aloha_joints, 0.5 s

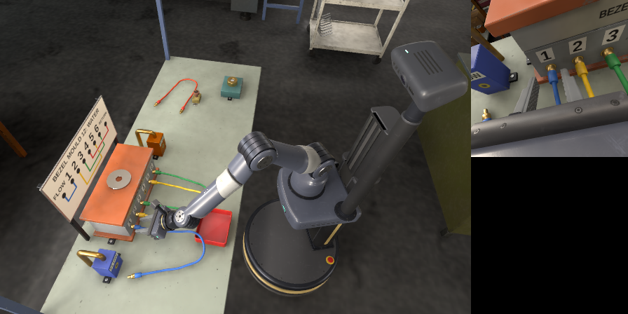R joints -18 58 69 -87 29 -71, 755 117 924, 80 -24 -55, -29 -96 0, 38. Torso joints 503. Base. Camera 523 639 1975, -13 -60 -79, -99 16 4
[-0.321, 1.018, 1.204, -1.526, 0.505, -1.245, 0.35, 0.503, 0.000, 0.000, 0.000]

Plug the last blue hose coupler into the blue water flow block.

[-0.436, 0.991, 1.173, -1.486, 0.454, -1.339, 0.41, 0.503, 0.000, 0.000, 0.000]
